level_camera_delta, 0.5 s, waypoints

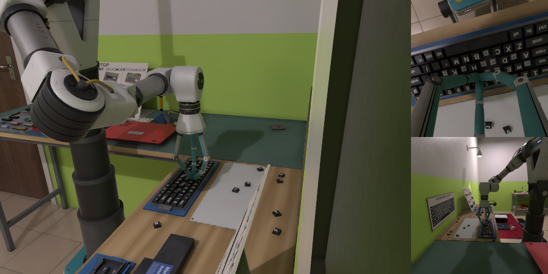R -50 450 827, 0 100 0, 89 0 45, 0, tips 0 -4 199, 4 3 199, -6 4 200. Base. Camera 474, -1 37 93, 100 3 0

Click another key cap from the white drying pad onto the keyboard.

R547482479500509500533t500480501i517508501m486508500 B500500500
